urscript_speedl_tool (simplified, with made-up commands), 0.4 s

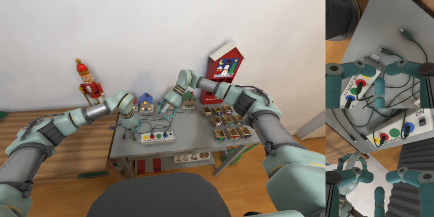R -7 448 407, -54 74 -40, 58 -2 -81, 24, tips 0 -20 133, 17 10 133, -18 10 133. L -168 546 373, 0 100 0, -93 0 37, 17, tips 0 19 131, 13 -8 130, -13 -7 130. Base. Camera 640, 0 69 72, 100 0 0

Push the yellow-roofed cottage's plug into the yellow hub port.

right: speedl(in_tool([-0.007, -0.004, 0.007, 0.00, 0.00, 0.00]), a=5)
right: rq_move(212)
right: set_thumb([0.000, 0.000, 0.000])
right: set_index([0.000, 0.000, 0.000])
right: set_middle([0.000, 0.000, 0.000])
left: speedl(in_tool([0.007, 0.015, 0.006, 0.00, 0.00, -0.19]), a=5)
left: rq_move(212)
left: set_thumb([0.000, 0.017, 0.012])
left: set_index([0.030, -0.017, 0.022])
left: set_middle([-0.030, -0.018, 0.022])
set_base([0.000, 0.000, 0.000])
